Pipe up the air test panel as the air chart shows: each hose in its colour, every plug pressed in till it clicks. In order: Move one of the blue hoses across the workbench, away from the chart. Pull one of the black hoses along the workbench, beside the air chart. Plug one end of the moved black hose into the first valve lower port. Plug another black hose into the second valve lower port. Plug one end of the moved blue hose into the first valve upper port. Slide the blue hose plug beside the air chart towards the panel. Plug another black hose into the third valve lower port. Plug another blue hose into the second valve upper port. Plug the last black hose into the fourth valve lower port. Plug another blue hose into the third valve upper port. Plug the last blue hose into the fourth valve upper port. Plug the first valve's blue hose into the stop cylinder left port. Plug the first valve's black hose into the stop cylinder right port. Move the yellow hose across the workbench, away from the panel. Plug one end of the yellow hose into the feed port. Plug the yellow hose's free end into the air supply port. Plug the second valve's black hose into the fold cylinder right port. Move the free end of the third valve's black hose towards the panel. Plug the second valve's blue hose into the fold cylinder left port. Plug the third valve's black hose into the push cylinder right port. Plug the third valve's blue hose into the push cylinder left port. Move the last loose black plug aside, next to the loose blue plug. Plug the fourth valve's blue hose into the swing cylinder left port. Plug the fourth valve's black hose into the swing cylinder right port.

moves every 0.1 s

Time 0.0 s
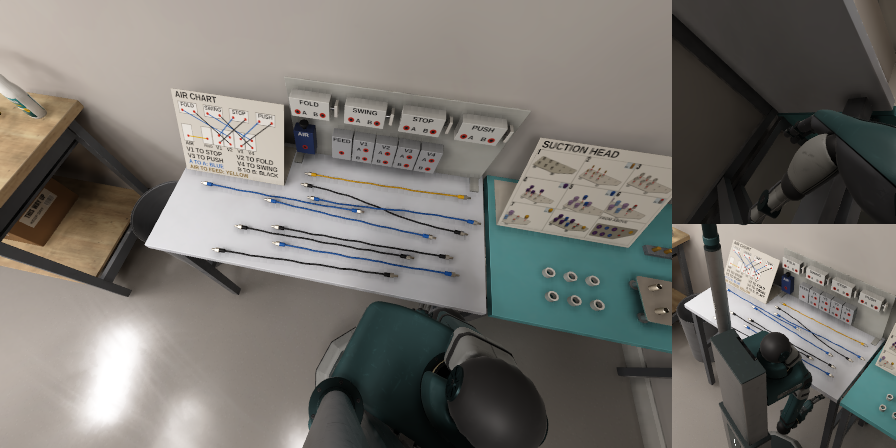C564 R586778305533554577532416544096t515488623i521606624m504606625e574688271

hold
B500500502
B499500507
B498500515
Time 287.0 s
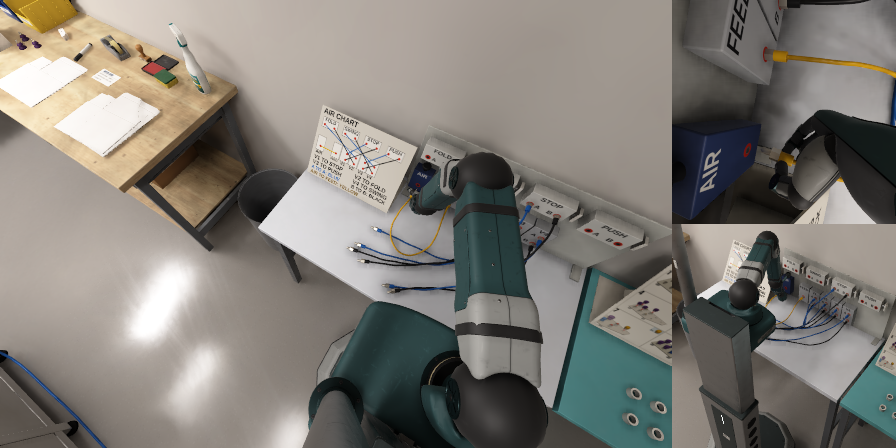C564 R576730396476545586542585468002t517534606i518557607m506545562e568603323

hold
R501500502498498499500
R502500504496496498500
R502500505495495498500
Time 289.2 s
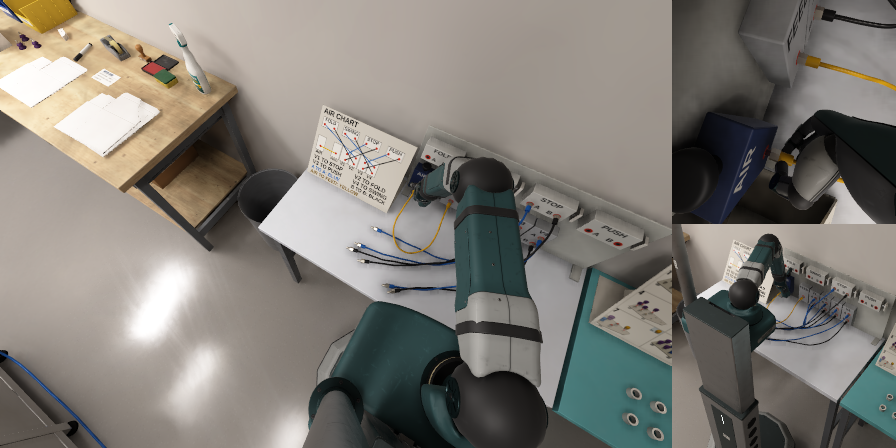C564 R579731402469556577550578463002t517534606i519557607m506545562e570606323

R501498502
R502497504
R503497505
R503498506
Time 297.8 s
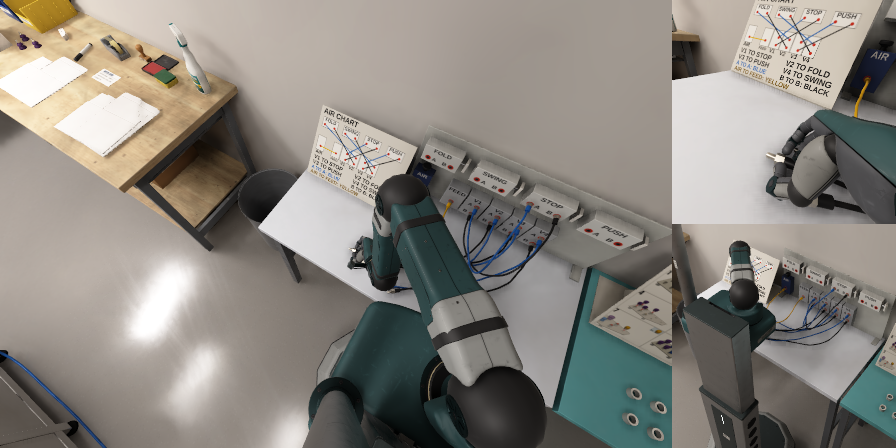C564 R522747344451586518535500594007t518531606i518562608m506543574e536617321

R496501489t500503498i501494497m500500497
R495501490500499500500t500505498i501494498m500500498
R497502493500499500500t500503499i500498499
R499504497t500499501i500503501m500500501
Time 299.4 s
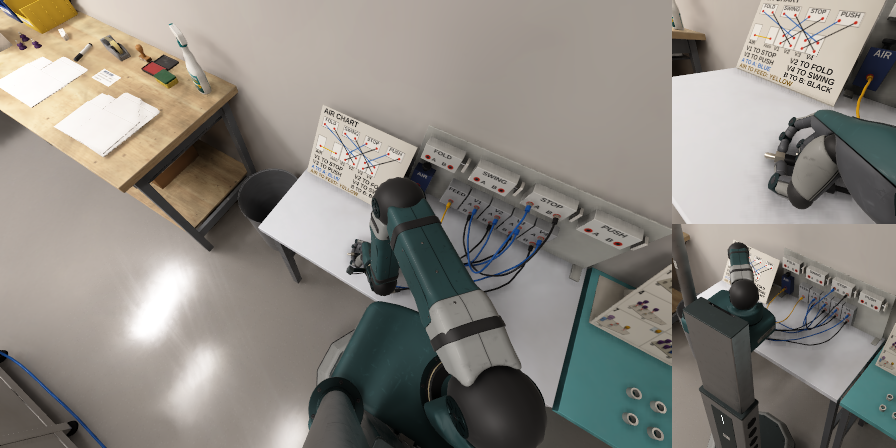C564 R521748341452586517532499595003t517534607i525558607m506545564e535618321

hold
hold
hold
R500500500500500500500
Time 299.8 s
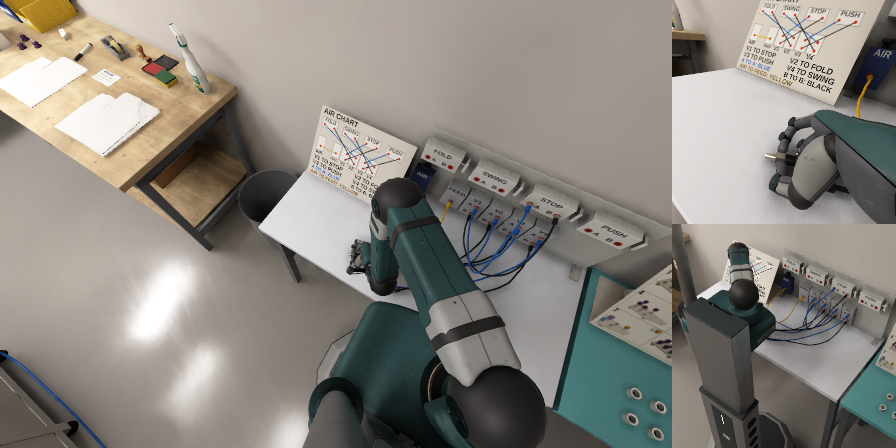C564 R520748341451586517533500595003t517534607i525558606m506545564e535618321

Rt504515491m500500499
hold
hold
Rt505514492
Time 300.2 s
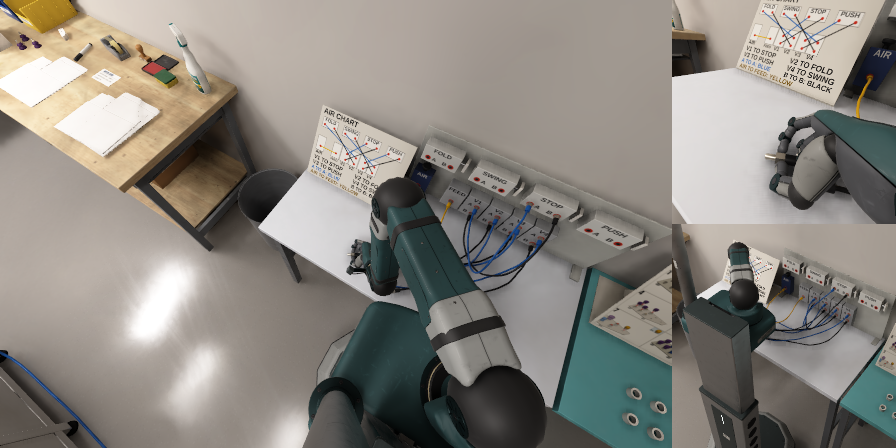C564 R521748341451586517533499595002t516534607i525557606m506545563e535618320

R500501500t502507496i496492496
R499502499t500499500i500499500
R499503499t500497500i501502500
Rt500495502i503504500
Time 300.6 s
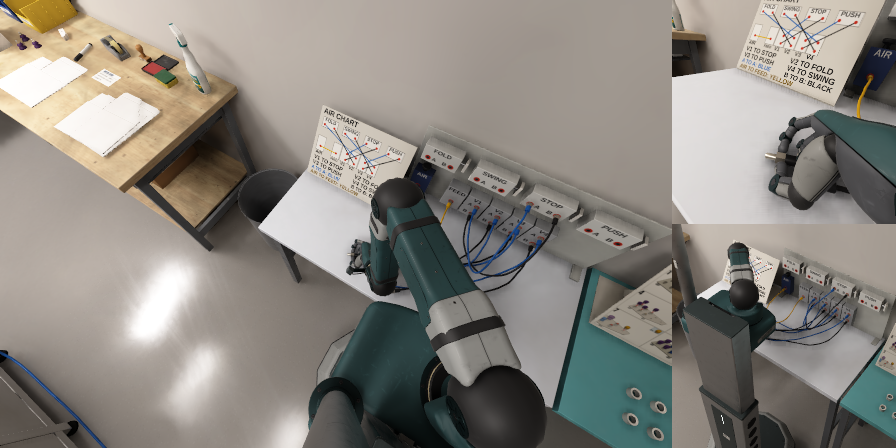C564 R520748341451586517532499595005t517533606i525559606m506545563e535619320

Rt500493501i501509501m500499503
Rt500492501i496509501m500499505
Rt500492501i494505501m500499510
Rt500494500
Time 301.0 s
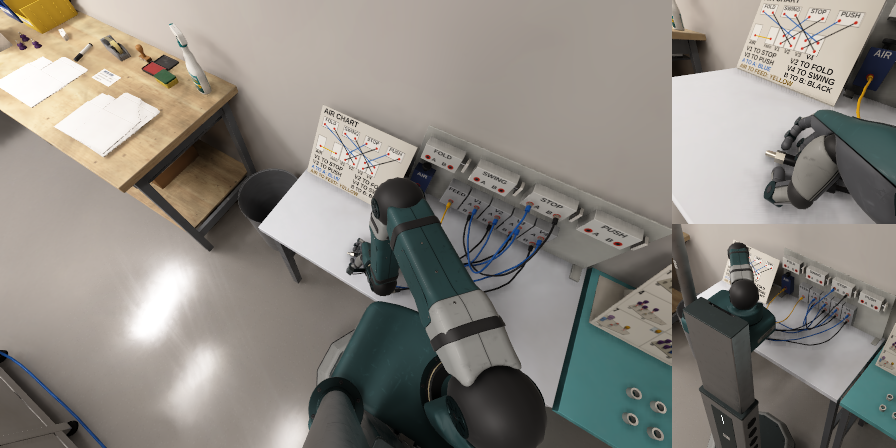C564 R520748341452586517532499595016t517525607i521568608m506543568e535618321

R499499500i496500500m500500508
R499494500t500500499m500501509
R502486498499500500500t500502499i498499499m500500503
R508479495499499497500t500505499i499496499m500500498
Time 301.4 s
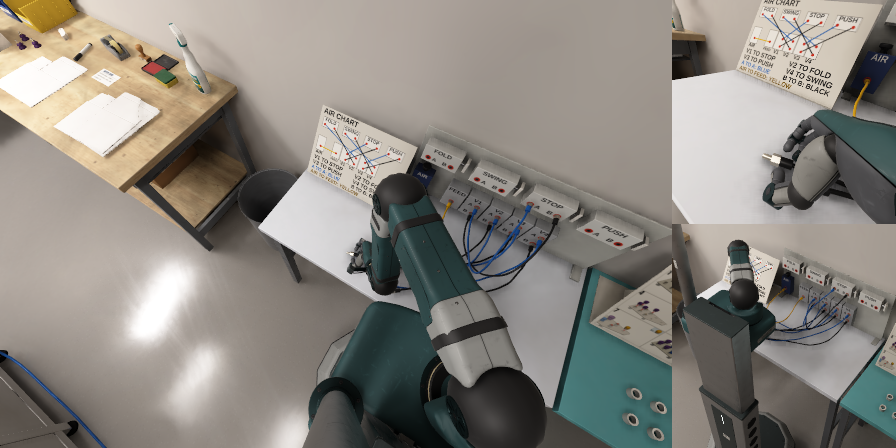C564 R521745340452586517532500595017t517524606i518567607m506544577e535615320

R517479490498497493500t500507498i500493498m500499497
R525483485497496489500t500501501i500501501m500500499
R525489485496495489500t500501500i500500501
R519494488497496492500t500499501i499504501
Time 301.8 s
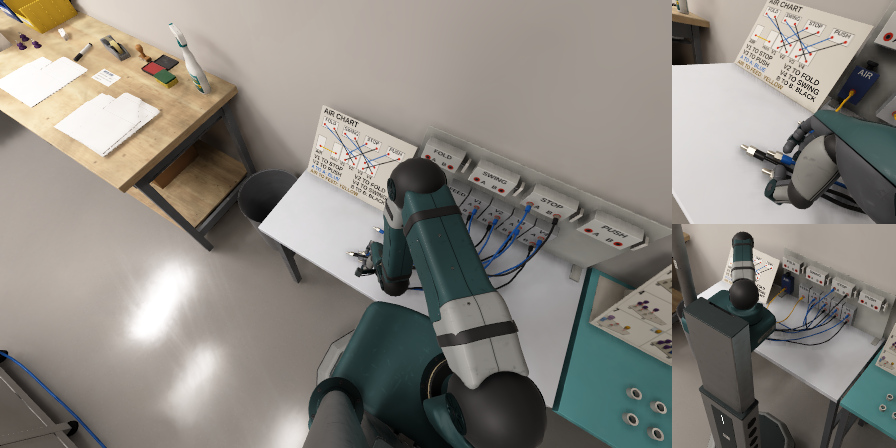C564 R531738334464593510527500596011t517528606i518565607m506543574e541606322

R511498493498498495500
hold
hold
R500500501t500501500i500499500
R496501503500497499500
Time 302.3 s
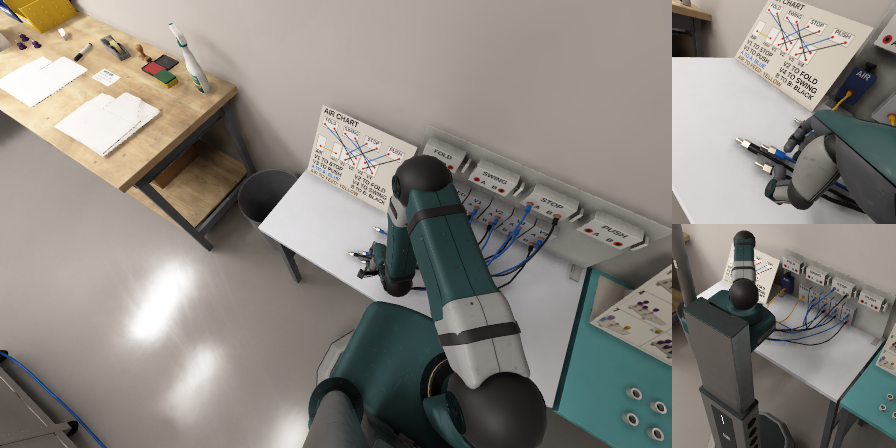C564 R533738333467594509526500597012t517528606i517567608m506543574e543604322

R491502507500494497500t500504499i500496499m500500497
R485505511499490494500t500500501i500499500m500500501
R480506515499487493500t500499500m500500501
R479507515499487493500
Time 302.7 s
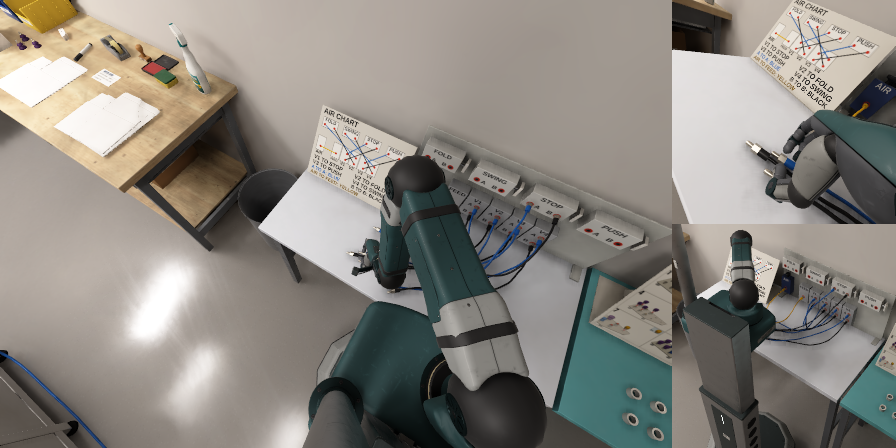C564 R528740337473596504513499599010t517529606i518565607m506543574e538603321

R481509513499488494500
R488512508499492496500
R494513503500496498500t500504500i500496500
R499512501t500503499i500497499m500500499
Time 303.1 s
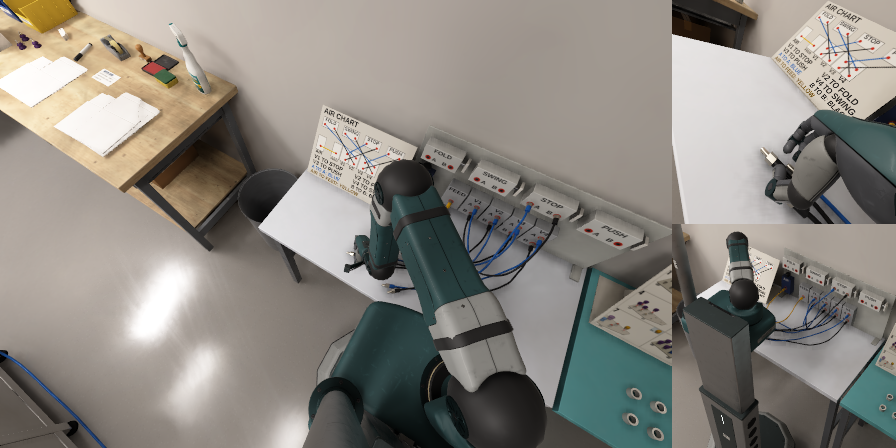C564 R522745341479598500500500600010t517529606i518565608m506543574e535606321

R500509500t500504500i500497500m500500501
R499504497t501503499i501497499m500500499
R498501493500499500500t500501501i500499501m500500501
R498500490t500501499i500497499m500500499
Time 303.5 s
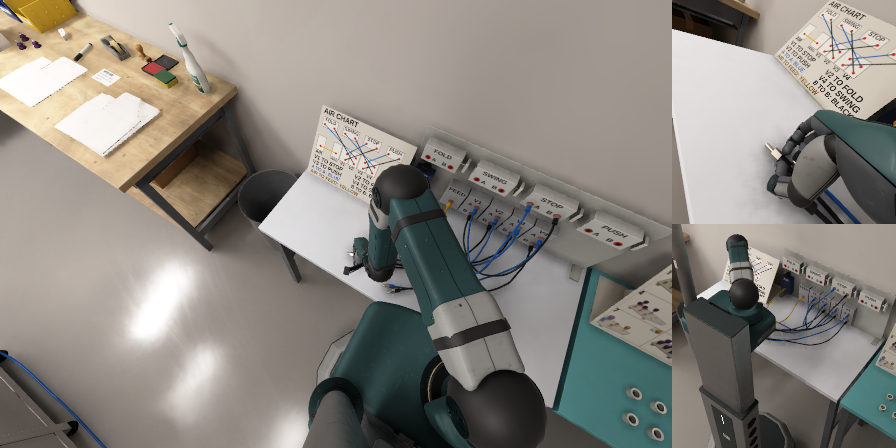C564 R522747340479598500500500600004t518533606i518561607m506543574e534609320

R497500488500499500500t501504498i501494498m500500497
R497502490500500501500t500500501i500501500m500500501
R498504493500502503500t500499501m500500502
R499505495500508507500i499502501
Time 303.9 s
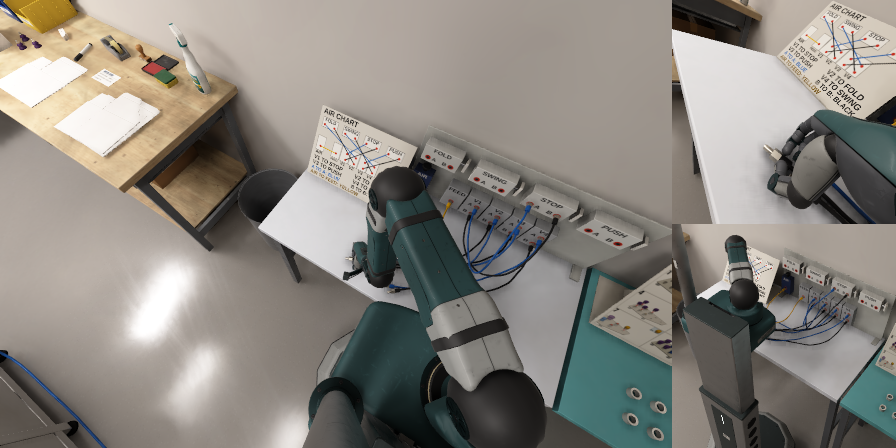C564 R521747336477597500500500600004t518533606i518561607m506543574e533610320

R500502498501514512500
R501501499501515513500
R501501499502512511500t500497500i500502500
R501502500501507507500
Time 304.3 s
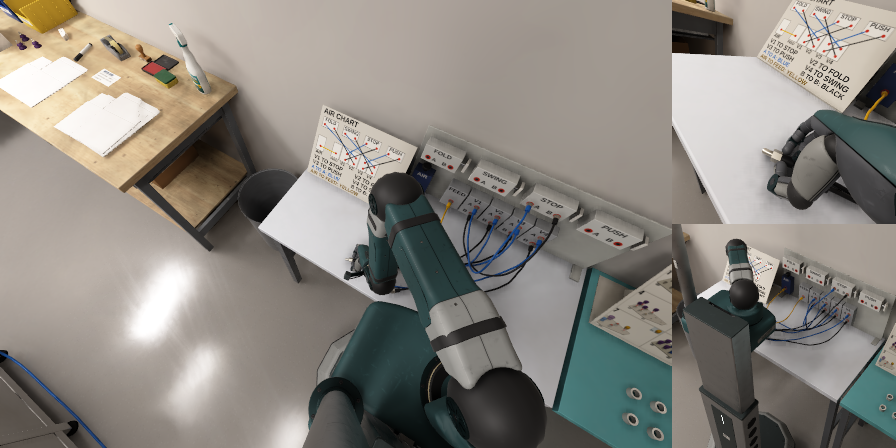C564 R520748336462592507519500598006t518532606i518562608m506543574e533615320

R500502500
R500503500
R500504500500500500500t500505500i501495500
hold
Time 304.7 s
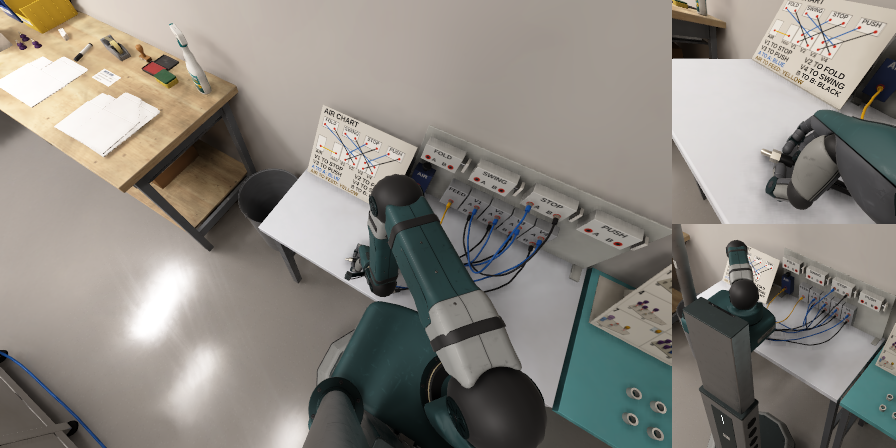C564 R521748336460591509521499598007t518531606i518563608m506543574e534616320

Ri500495500
Rt500500499i500498499m500501500
Rt500506497i501493496m500501498
Rt501511494i502488493m500500497
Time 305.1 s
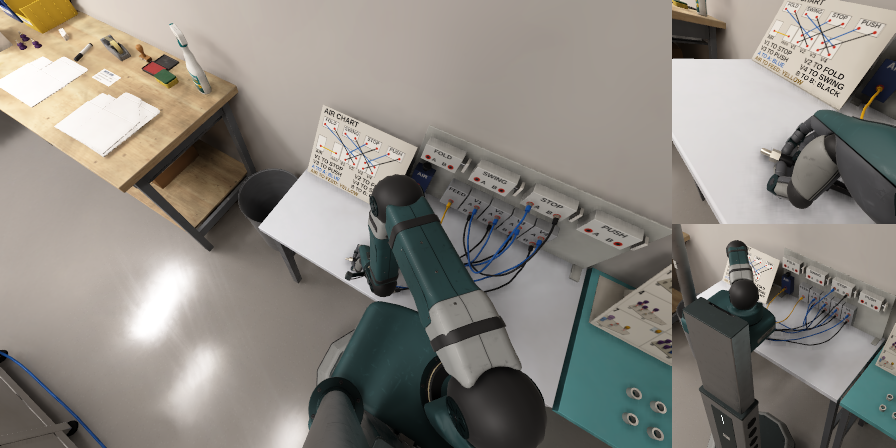C564 R521748336460591510521499598003t518533606i518560608m506543573e534616320

Rt501513493i502487492m500500497
Rt502514493i503487493m500500497
R498502498m500500497
Rt501514493m500500497
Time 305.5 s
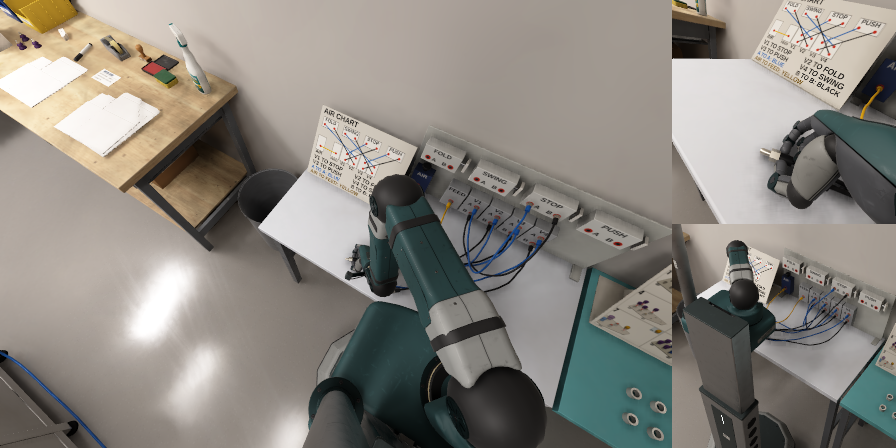C564 R521748336460591509521499598002t518534606i523558607m506543569e534616320

Ri498487493m501500497
hold
Rt503514492m500500497
hold
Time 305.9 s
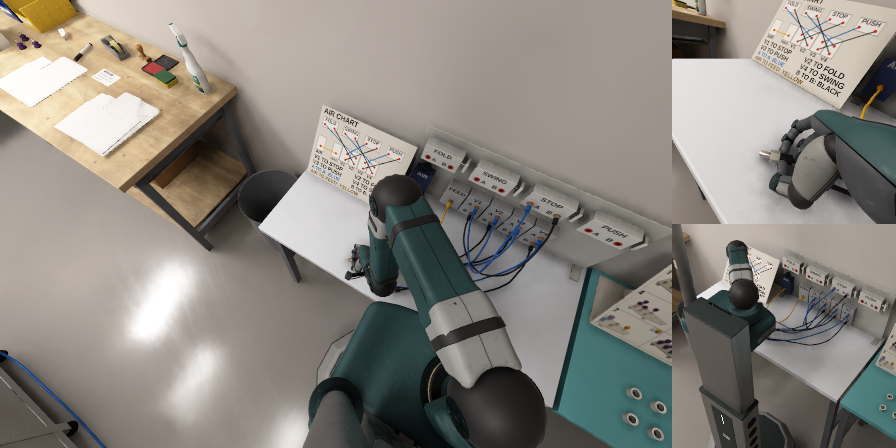C564 R521748336460591509521500598001t517535606i522559607m507543566e534616320

hold
R499500499m500501498
R499499499
R500497500
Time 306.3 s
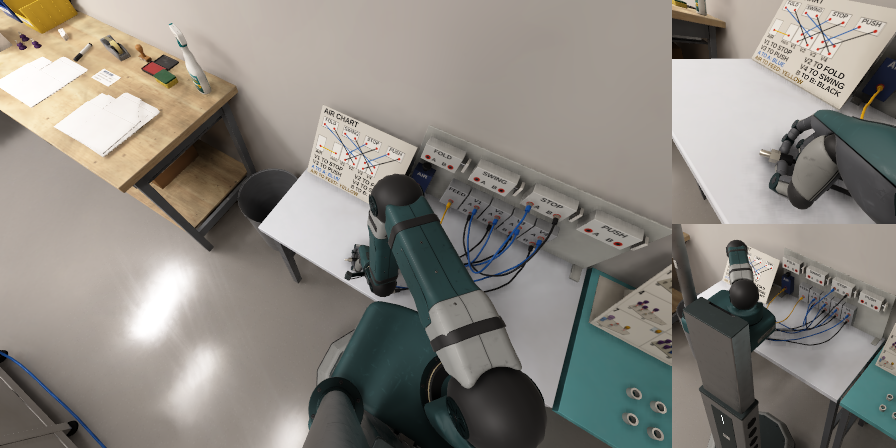C564 R520748336460591509521500598002t517535606i522559607m506544563e533615320

R500494501t504512493i499488494m500501499
R501487502t503508495i498492496
R502481503500501500500t502506497i497494497
R503479503
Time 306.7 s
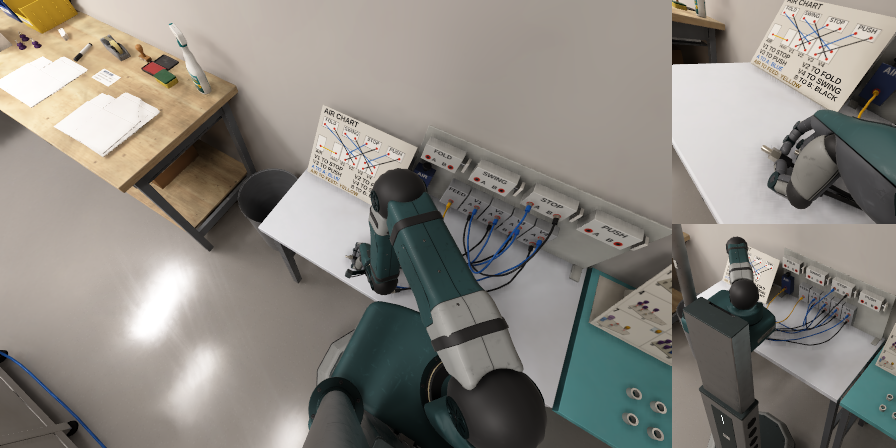C564 R521744336460591509521500598002t519535606i521559608m506545562e534610320

R502480503500501500500
R502485503i500495497
R501491502
R500496500
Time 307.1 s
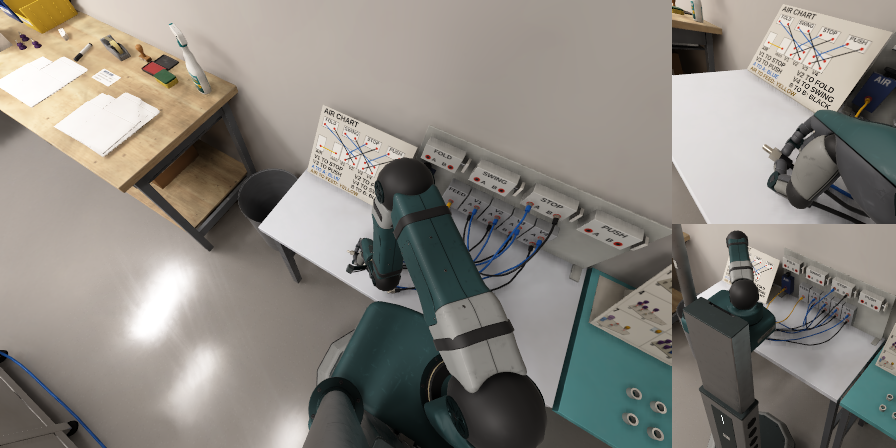C564 R522737338460591509523500597002t519535606i518559608m506545562e535604320

R500498500
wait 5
R501500500
hold
hold
R500500500
hold
hold
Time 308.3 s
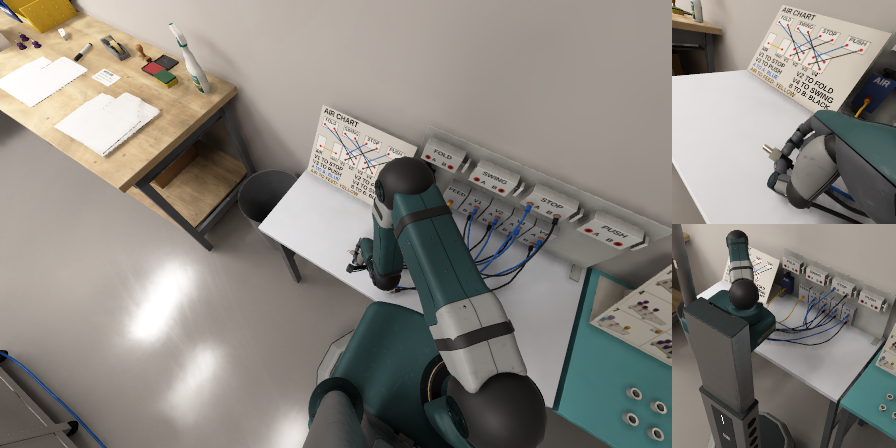C564 R522736338460591509523500597002t519535606i518559608m506545562e535603320

R500498500
R502495501500501500500
R505492502500502501500
R510487505498506502500
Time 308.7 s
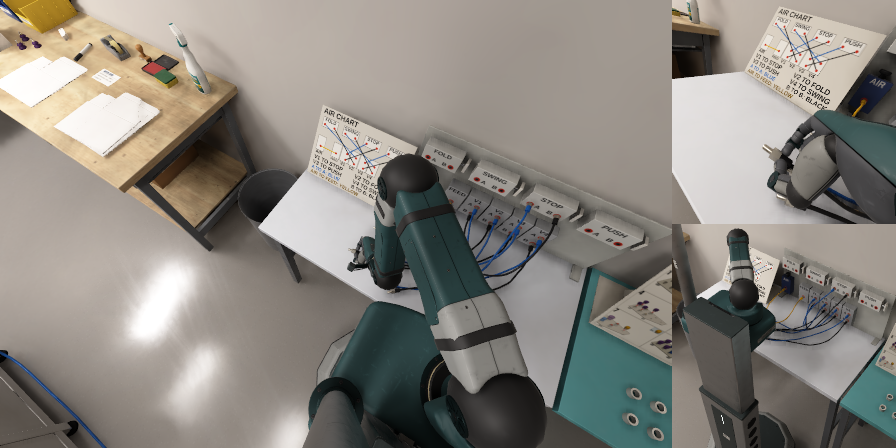C564 R523734338460591510525500597002t519535606i518559608m506545562e536601320

R516481509496511504500
R522478512493516507500
R525478513490522510500
R527478514489526513500t500506497i501493497
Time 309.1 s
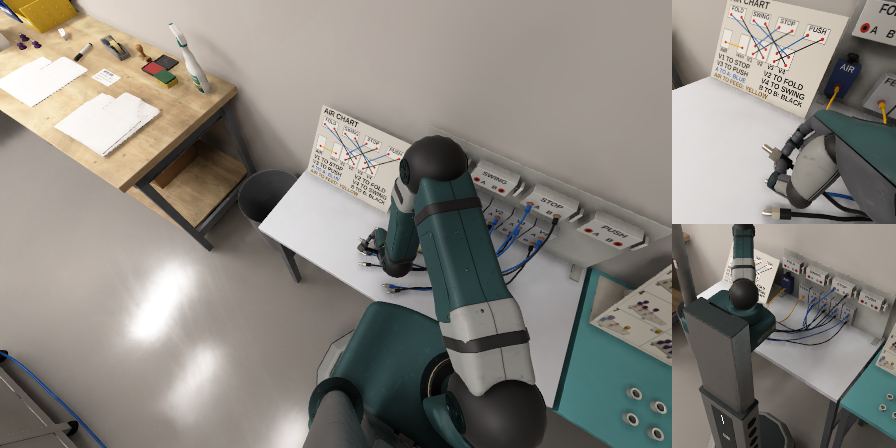C564 R532725344451587512548516586002t519535606i518559608m506545562e543590320

R529478514489527513500
R531478515489527512500t500507496i502492496
R532478516489528512500t500509495i502491494
R533478517490528511500t500510495i502489494
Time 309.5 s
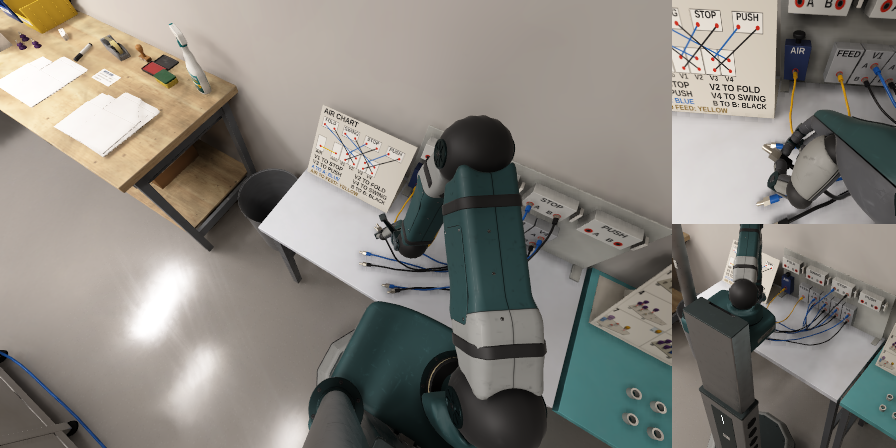C564 R543715350442579521573539556002t519535606i519559608m506545562e553578317

R533478517490528511500t501512494i502488493
R533478517491528510500t501513493i503487492
R533478516491527509500
R533478517492527509500t501515492i503485491
